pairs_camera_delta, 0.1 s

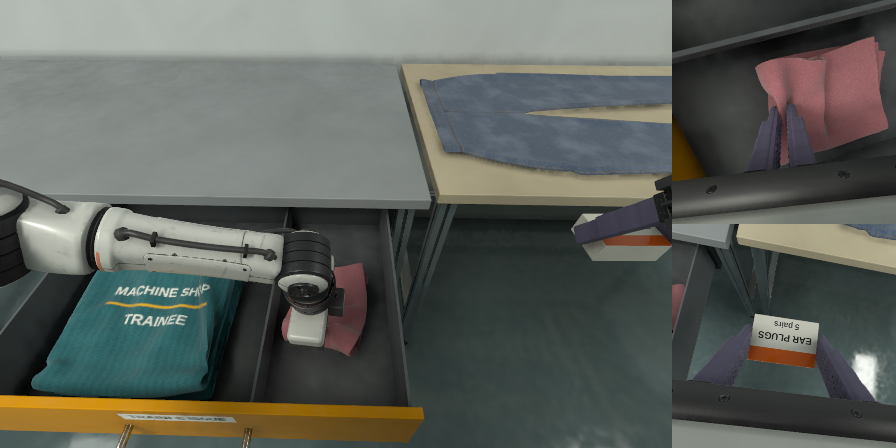R 359 12 415, 0 25 97, 100 0 0, 78. L -30 187 596, 3 55 84, 12 -83 54, 9. Base. Head 0 46. Camera 611, 0 -70 -72

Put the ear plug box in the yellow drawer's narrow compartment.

R: position x=+0 y=+0 z=+0 grip=-4 | L: position x=-1 y=+13 z=+1 rotation rx=-0.4 ry=+0.6 rz=+0.6 grip=-4 | base forward=+0 left=+0 turn_left=+0.0 | head pan=-0.1 tilt=+0.0
